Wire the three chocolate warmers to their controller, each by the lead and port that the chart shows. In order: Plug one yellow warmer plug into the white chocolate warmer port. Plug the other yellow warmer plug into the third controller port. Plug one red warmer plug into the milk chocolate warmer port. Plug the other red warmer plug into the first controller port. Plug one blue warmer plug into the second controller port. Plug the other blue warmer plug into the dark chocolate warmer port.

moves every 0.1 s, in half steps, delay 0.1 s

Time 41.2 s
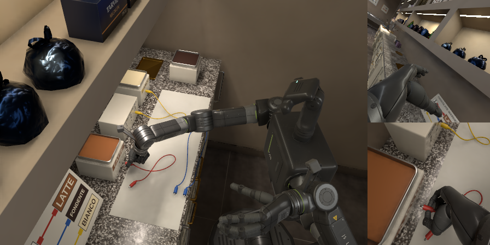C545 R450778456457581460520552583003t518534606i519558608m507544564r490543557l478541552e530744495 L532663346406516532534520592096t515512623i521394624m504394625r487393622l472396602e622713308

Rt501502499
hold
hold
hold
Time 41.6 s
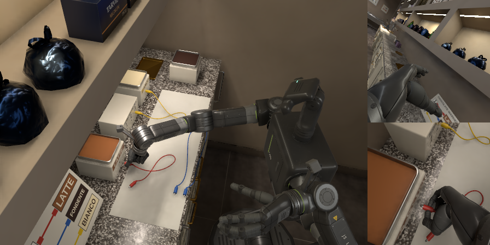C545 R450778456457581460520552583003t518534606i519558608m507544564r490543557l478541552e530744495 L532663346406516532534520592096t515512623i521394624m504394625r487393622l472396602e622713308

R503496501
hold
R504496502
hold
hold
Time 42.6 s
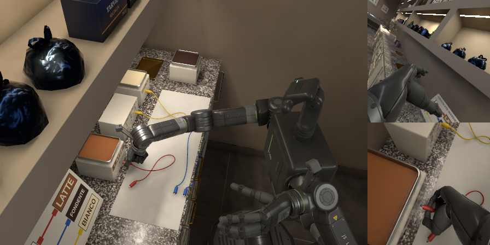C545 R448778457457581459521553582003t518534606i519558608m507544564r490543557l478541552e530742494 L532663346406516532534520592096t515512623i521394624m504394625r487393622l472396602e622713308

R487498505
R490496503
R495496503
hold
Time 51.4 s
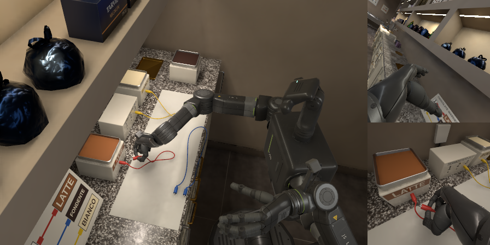C545 R461770466468587462459523588002t517534606i518557608m506544564r491541558l479541552e533739525 L532663346406516532534520592096t515512623i521394624m504394625r487393622l472396602e622713308

R502492610475546489500t501509496m500501499
R499502609478544490500t501508497i501492496r500502499
R494512608480544489500t501505498i500495497
R486520603481542488500t501504498
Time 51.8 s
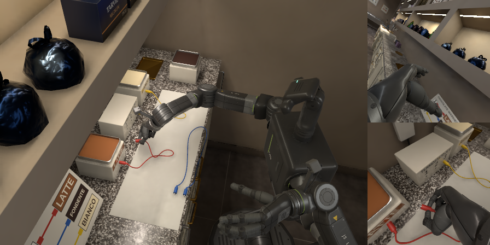C545 R460770490461583459494542591002t518534607i519557608m506545563r490543556l478542551e538741536 L532663346406516532534520592096t515512623i521394624m504394625r487393622l472396602e621714308

R478526589482538490500m500499501
R473532569485532490500r500500501l500499501e502504503
R467534550487528494500t500504498i501495498e495502491
R470526532492520498500
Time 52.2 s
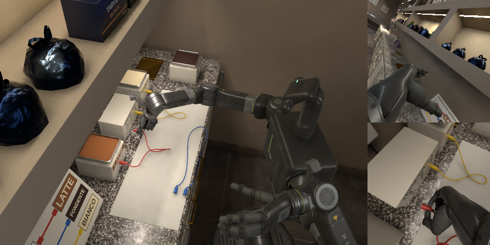C545 R456775504458581460516550585002t518534606i518557608m506544564r490543556l478542551e539742537 L532663346406516532534520592096t515512623i521394624m504394625r487393622l472396602e621714308

R485514514i501495497
R498502504500502500500i501495497
hold
hold
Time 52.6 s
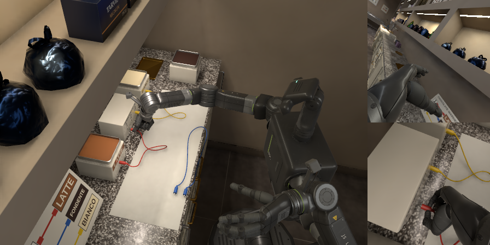C545 R453778507456581460521552583002t518534606i518557608m506544564r490543557l478541552e538742536 L532663346406516532534520592096t515512623i521394624m504394625r487393622l472396602e621714308

R501498502
hold
hold
hold
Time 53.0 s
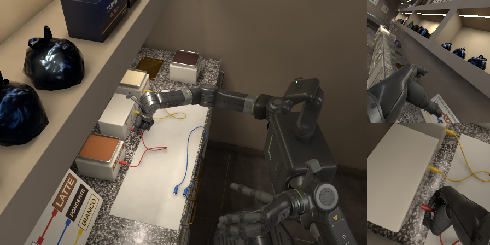C545 R453778507456581461521552583002t518534606i518557608m506544564r490543557l478541552e538742536 L532663346406516532534520592096t515512623i521394624m504394625r487393622l472396602e621714308

hold
R499498503498498501500
R496500505498496501500
R490500506
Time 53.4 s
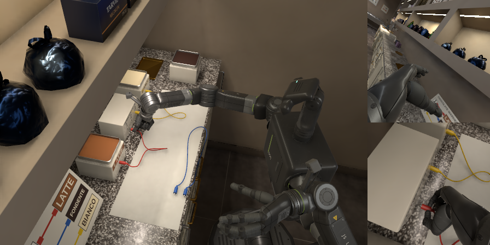C545 R452778507456580460520553583002t518534606i518557608m506544564r490543557l478541552e538743536 L532663346406516532534520592096t515512623i521394624m504394625r487393622l472396602e621714308

R487500505
R486498504
R490498503
R495498503
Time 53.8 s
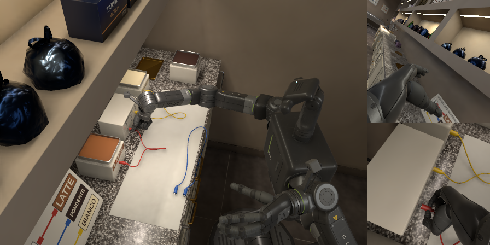C545 R450778507456580459520553583002t518534606i518558608m506544564r490543557l478541552e537742534 L532663346406516532534520592096t515512623i521394624m504394625r487393622l472396602e621714308

Rt501505498i501494497
Ri501493497r500500499
Rt501506497i501492496m500501499l501501499
Rt501507497i502492496
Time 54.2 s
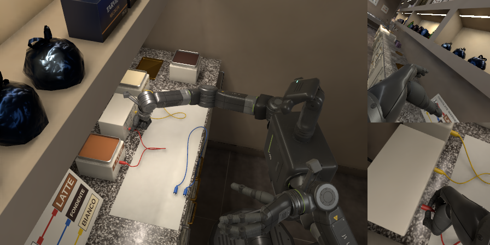C545 R450778507456580459520553583002t517534606i518557608m506544564r490543557l478541552e537742534 L532663346406516532534520592096t515512623i521394624m504394625r487393622l472396602e621714308

R497498502t502512494i503488493
R494498501501502497500t502515492i503485491
R493498500501504497500i501485490
R489494497499506498500i497484489
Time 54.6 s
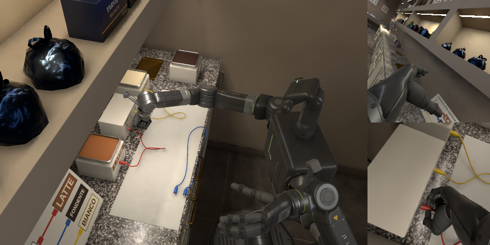C545 R449778508457581460522552582001t516535606i521557609m506545563r490543556l479542551e536741533 L532663346406516532534520592096t515512623i521394624m504394625r487393622l472396602e621714308

R488498500498506497500t505514493
R488498503498506497500i503485491
R486500504501506497500
R483500503
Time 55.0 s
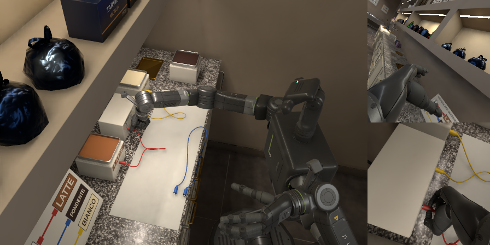C545 R448778507457581461526552581001t516535605i518557608m506545563r490543556l479542551e535740529 L533663346406516532534520592096t515512623i521394624m504394625r487393622l472396602e621714308

R484502505
hold
hold
R487500501497506495500
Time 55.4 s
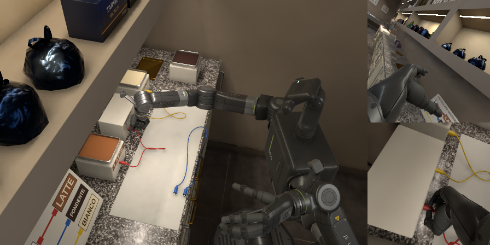C545 R447778508457582462527552581001t516535605i518557608m506545563r490543556l479542551e534739528 L533663346406516532534520592096t515512623i521394624m504394625r487393622l472396602e622713308

R490498499498510492500
R491498501499504498500
R491498505501492506500
R492500507502484511500
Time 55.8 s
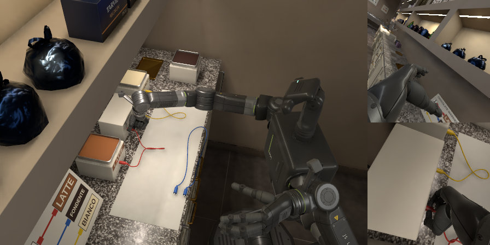C545 R447778507457582463531552580001t515535605i518557608m506545563r490543556l479542551e534739527 L532663346406516532534520592096t515512623i521394624m504394625r487393622l472396602e621714308

R492502507502484511500
R492502502499494503500
R490502499500506496500
R490500499499508494500
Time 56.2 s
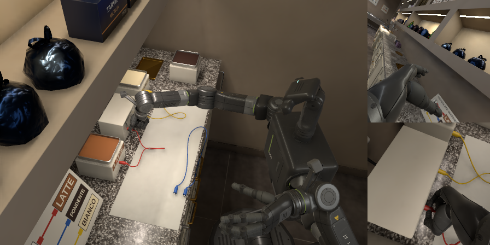C545 R447778508456581460523553582001t516535606i518557608m506545563r490543556l479542551e534740529 L533663346406516532534520592096t515512623i521394624m504394625r487393622l472396602e621714308

R491498501
hold
Rt506514492i503485491
hold
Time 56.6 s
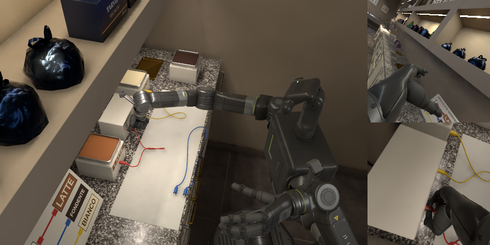C545 R447778508457582462527552581001t516535605i519557608m506545563r490543556l479542551e534740528 L533663346406516532534520592096t515512623i521394624m504394625r487393622l472396602e621714308

hold
R496498500499498503500
R498498501500494504500
R503498501500492504500
R505498501500492504500
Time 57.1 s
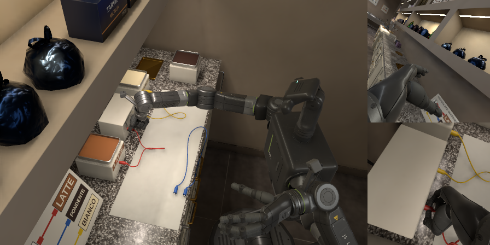C545 R447778508456581460522552582001t518535606i519557608m506545563r490543556l479542551e535741530 L532663346406516532534520592096t515512623i521394624m504394625r487393622l472396602e621714308

R505498501499494503500
hold
hold
R503498501t503513494i502487492
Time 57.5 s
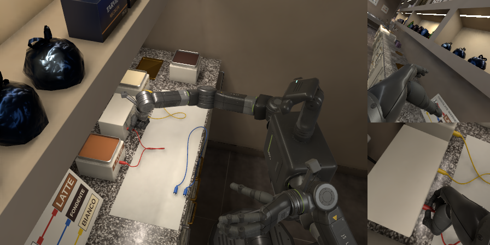C545 R447778507456580459520553583001t519535606i519557608m506545563r490543556l479542551e536741532 L532663346406516532534520592096t515512623i521394624m504394625r487393622l472396602e621714308

Rt503511495i501489493
Rt502506498i501494497
R501498502t500500499i501500500
Rt500499500i501501500
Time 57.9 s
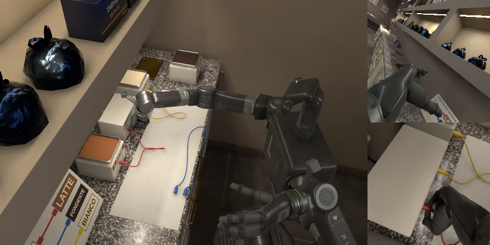C545 R447778507456580459520553583002t519534606i519557608m506545563r490543556l479542551e536741532 L532663346406516532534520592096t515512623i521394624m504394625r487393622l472396602e621714308

R499500503t500498500i500501500
R506492506t500498500i500501499
R516480511t500497500i500502500
R537466508501498502500t499493500i499509499m500499504r500499502l500498502e515490538
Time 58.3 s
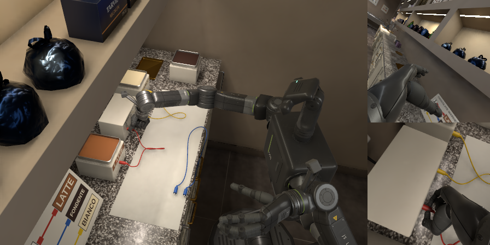C545 R449777508456580459520553583006t518531606i519559608m506545563r490543556l479542551e536741533 L532663346406516532534520592096t515512623i521394624m504394625r487393622l472396602e621714308

R564456499501496502500t499496500i498507500m500498507r500498506l501497503
R582462473506484503500m500498507r500499505l501498505
R581480441513464506500m500499507r500499503l500499503
R577498413518448508500m500500505r500500502l500500502
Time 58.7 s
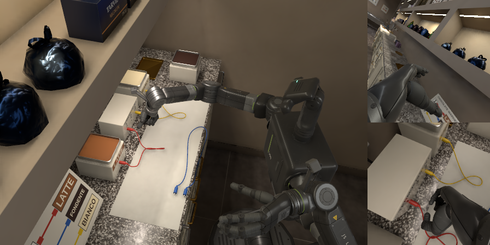C545 R462770503459581458509549587012t517527606i517566608m506543571r490541561l479539555e542741543 L532663346406516532534521592096t515512623i521394624m504394625r487393622l472396602e621714308

R571504405521442508500r500500502l500500502
R572506402521438508500r500500503e503502505
R572504402519440509500l500500502
R573502404519442509500r500500502l500500502
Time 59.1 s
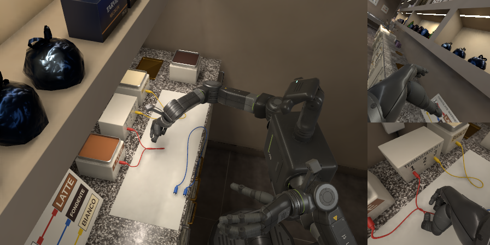C545 R479771481472585456465533587012t517527606i517566608m506543574r490541564l479539558e543743544 L532663346406516532534520592096t515512623i521394624m504394625r487393622l472396602e621714308

R572504402520442511500
R570506403519442509500r500499501l500500502
R572506402519440509500r500499501e481494467
R570504403519440509500
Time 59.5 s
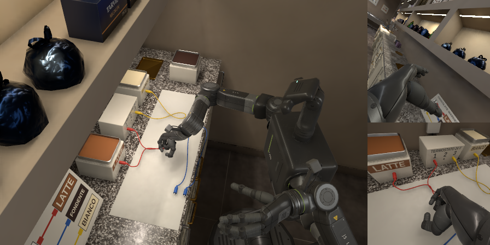C545 R492773464482589459434520573012t517527606i517566608m506543574r490540566l478539560e540743538 L532663346406516532534520592096t515512623i521394624m504394625r487393622l472396602e621713308

R570502403520442511500
R570506403520442511500
R569510408519446509500e474492441
R562520420516452507500e479496445
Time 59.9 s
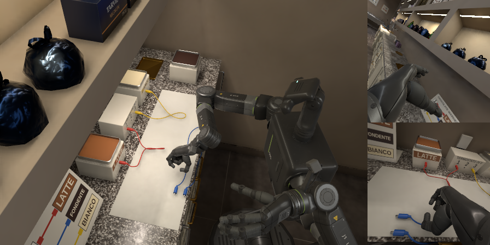C545 R507774445490594467410505543012t517527606i517566608m506543574r490540566l478539560e534742528 L532663346406516532534520592096t515512623i521394624m504394625r487393622l472396602e621713308

R549534434513462506500e484506454
R533536457508474505500
R517522481
hold
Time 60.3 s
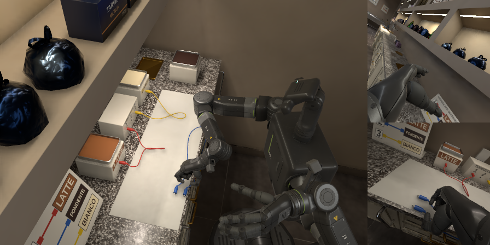C545 R514780435492595471403499525012t517527606i517566608m506543574r490540566l478539560e532743521 L532663346406516532534520592096t515512623i521394624m504394625r487393622l472396602e622713308

hold
hold
hold
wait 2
R499500503
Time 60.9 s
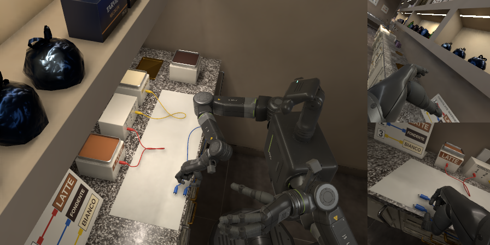C545 R514781435492595471403500525012t517527606i517566608m506543574r490540566l478539560e532744521 L532663346406516532534520592096t515512623i521394624m504394625r487393622l472396602e622713308

hold
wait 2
R499510487
R498520473
R499526470
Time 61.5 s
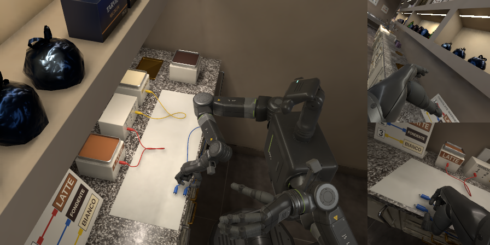C545 R514783431492595471403500525012t517527606i517566608m506543574r490540566l478539560e532745518 L532663346406516532534520592096t515512623i521394624m504394625r487393622l472396602e622713308

R498526480
R501520490500500500500
R503512498
R507506500
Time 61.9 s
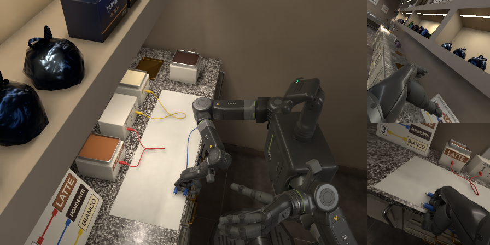C545 R514787429492595471403500525012t517527606i517566608m506543574r490540566l478539560e532748515 L532663346406516532534520592096t515512623i521394624m504394625r487393622l472396602e622713308

R507506500
hold
hold
hold
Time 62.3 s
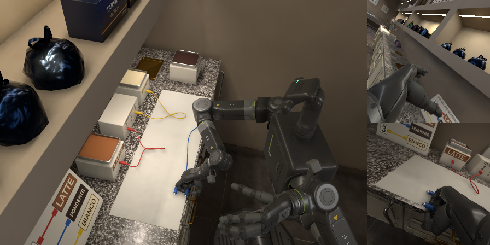C545 R515788429492595471403500525012t517527606i517566608m506543574r490540566l478539560e532748515 L532663346406516532534520592096t515512623i521394624m504394625r487393622l472396602e622713308

Rt500505500i501495500
hold
Ri501495500
Ri500495500
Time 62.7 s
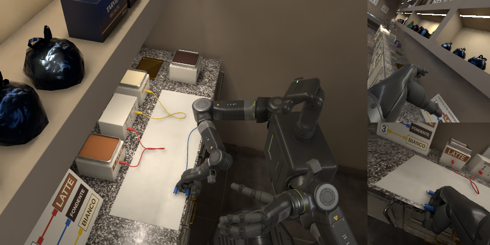C545 R515788429492595471403500525005t518532606i518562608m506543574r490540566l478539560e532748515 L532663346406516532534520592096t515512623i521394624m504394625r487393622l472396602e622713308

Rt500501500i500495500
Rt500501500i500495500
Rt500498500i500499500
Rt500502498i500498498m500500499r500500499l501500499
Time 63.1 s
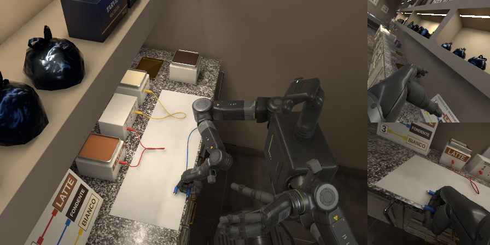C545 R515788429492595471403500525004t517532607i518558608m506543574r490540566l478539560e532748515 L532663346406516532534520592096t515512623i521394624m504394625r487393622l472396602e622713308

Rt501506497i501495497m500500497r500500497l501500497
Rt501508496i501494496
R498488504499502498500t501505498i501495498m500500497r500500497
R496468509499508498500t500503499i500496499m500500497r500500497l501500497e495480499
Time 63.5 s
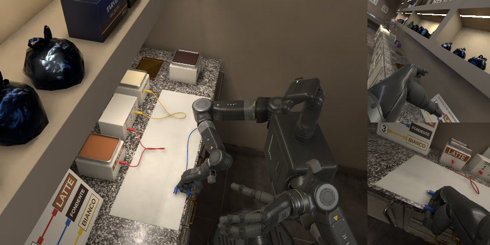C545 R515787429493595471403500526002t518534605i519558607m506543570r490540563l479539557e532748515 L532663346406516532534520592096t515512623i521394624m504394625r487393622l472396602e622713308

R488452519497516499500t500502500i500497500m500500497
R481448530496520498500m500500497r500500497
R466454548494528497500i501496498m500500497r500501497l500500498
R450462569492536495500m500500497
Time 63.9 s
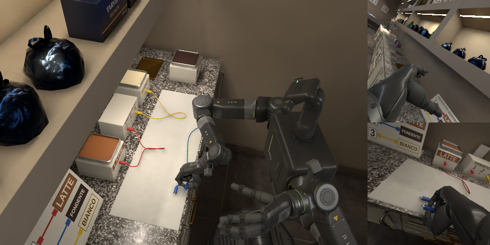C545 R511778435490595470407502538002t518534606i518558608m506543567r491540560l479539554e532744517 L532663346406516532534520592096t515512623i521394624m504394625r487393622l472396602e622713308

R439470585491540493500e511472554
R435474591491542493500m500501498r499501499l500501499e513458562
R436476593492542495500e516466558
R438480592492542495500e517484548
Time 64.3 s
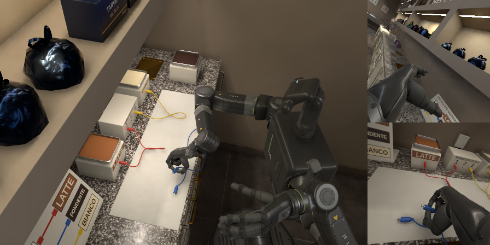C545 R498773452485593468422509562002t518534606i519558608m506544564r490541558l479540553e534738529 L532663346406516532534520592096t515512623i521394624m504394625r487393622l472396602e622713308

R439484594492542495500e517494541
R442486595494544494500e517494537
R444490598495544496500e516496530
R444492598495542496500e515496529
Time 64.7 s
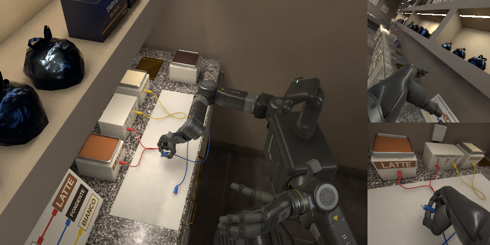C545 R486770470479593469444515582002t518534606i519558608m506544564r490541558l479540553e538737537 L532663346406516532534520592096t515512623i521394624m504394625r487393622l472396602e621713308

R445496600495542496500e513496527
R449498599497542495500e512496521
R450500601497544495500e509496516
R452504600498544497500e507498512
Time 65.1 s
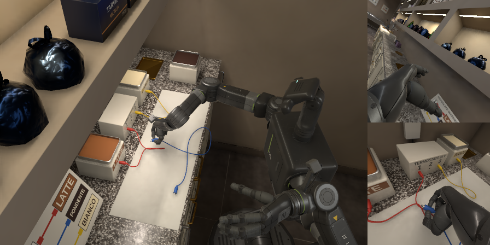C545 R475770490474593473471519594002t518534606i519558608m506544564r490541558l479540553e540736541 L532663346406516532534520592096t515512623i521394624m504394625r487393622l472396602e621713308

R452508600499542498500e505498509
R455510601499542498500t500503498i501495497r500501499l500501499e502498503
R456512598499542498500t500502499i500496498e499498498
R457518588499540498500t500503499i501495498
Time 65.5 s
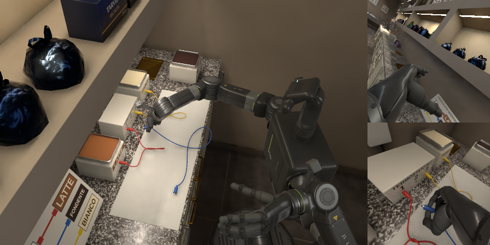C545 R464773512469593481504521598002t518534606i518558608m506544564r490542557l478541552e541736542 L532663346406516532534520592096t515512623i521394624m504394625r487393622l472396602e621714308

R458524571499536498500t500504498i501495497m500501499r500501499
R459532552497532499500t500505498i501494497l500500499
R469528530497522499500t500506497i501493496
R485514514t501507497
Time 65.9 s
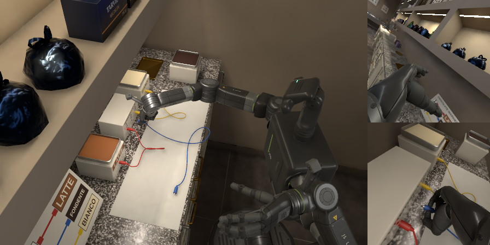C545 R456778522467593486523522595002t517534606i518557607m506545563r490543556l478541551e538737537 L532663346406516532534520592096t515512623i521394624m504394625r487393622l472396602e621714308

Rt501506497
Rt501504498i501495498r500501499l500501500
Rt500503499
Rr500500501l501500501
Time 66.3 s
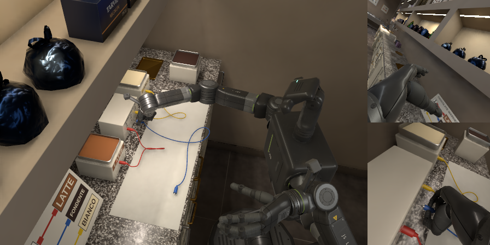C545 R456778522467593486523522595002t518534606i518558608m506545563r490543556l478542551e538737536 L532663346406516532534520592096t515512623i521394624m504394625r487393622l472396602e621713308

R500498500500502500500i501495498m500499501
R494500501500500500500
R484500505501496502500
R481500507
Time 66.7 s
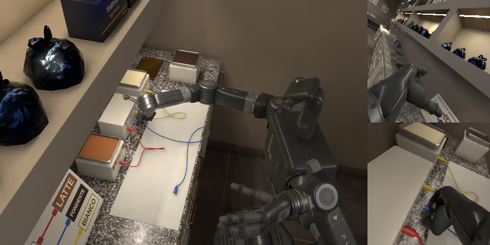C545 R454779522467593486521522595002t517534606i519557608m506544564r490543557l478541552e537737535 L532663346406516532534520592096t515512623i521394624m504394625r487393622l472396602e621714308

R482498506500498500500
R485498506
R487498505
R491498505
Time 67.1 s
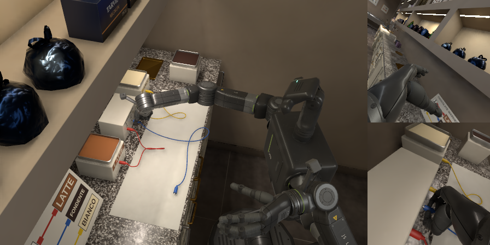C545 R452779523467593486521522595002t517534606i519557608m506544564r490543557l478541552e536736532 L532663346406516532534520592096t515512623i521394624m504394625r487393622l472396602e621714308

Rt501504498
Rt502505497i501494497r500500499
Rt502506497m500501499l500500499
Rt502507497i501493496
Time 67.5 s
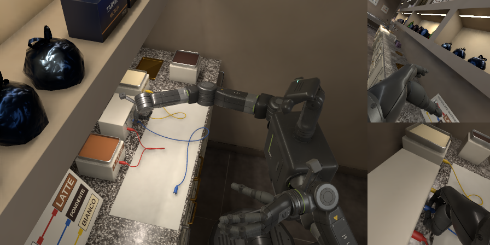C545 R451779523467593486521522595002t517534606i519557608m506545564r490543557l478541551e535736532 L532663346406516532534520592096t515512623i521394624m504394625r487393622l472396602e621714308

Rt502509496i502491495
R496498500500502500500t503514493i503486492
R494498501500506500500t503515492i503485491
R491498501499508498500t503515492
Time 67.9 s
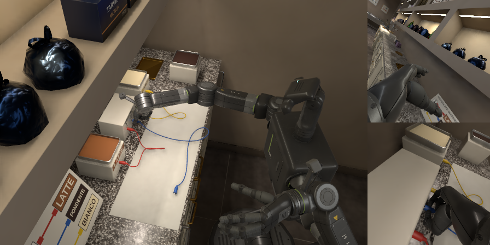C545 R451779523467593486523522595002t517535606i518557608m506545563r490543556l478541551e535736531 L532663346406516532534520592096t515512623i521394624m504394625r487393622l472396602e621714308

R489498502499508498500
R488500503499508498500
R486500504500508500500
R483500503500506500500
